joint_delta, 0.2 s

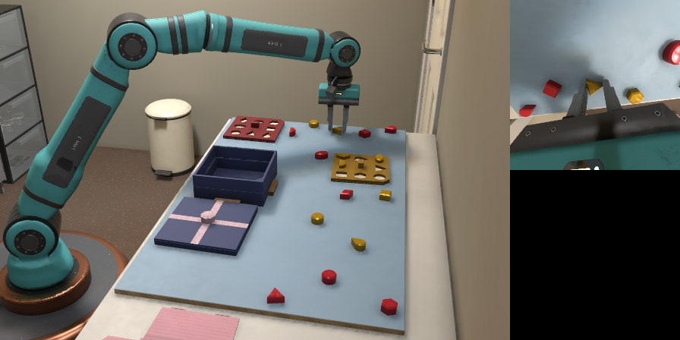R joints -33 28 73 0 79 -68, 792 475 33, 0 0 -100, -98 -20 0, 28. Base. Camera 1129 -1039 695, -32 83 -46, 93 36 -1

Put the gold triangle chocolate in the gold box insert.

R500501499500501500496 B500500500
